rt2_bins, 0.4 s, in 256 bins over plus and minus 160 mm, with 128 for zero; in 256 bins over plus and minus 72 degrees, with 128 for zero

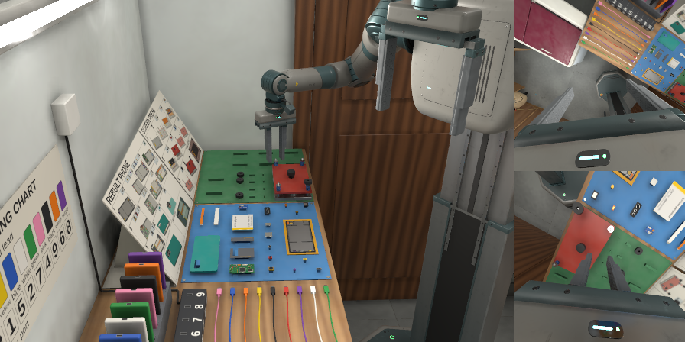R 189 -572 123, 0 1 -100, 96 -26 -1, 36. L 500 152 562, 0 0 -100, 0 -100 0, 128. Base. Camera 1152 577 843, -54 -70 -46, -79 62 -2

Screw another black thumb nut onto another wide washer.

0 149 60 108 128 128 155 183 128 128 128 128 128 128 0 128 128 128
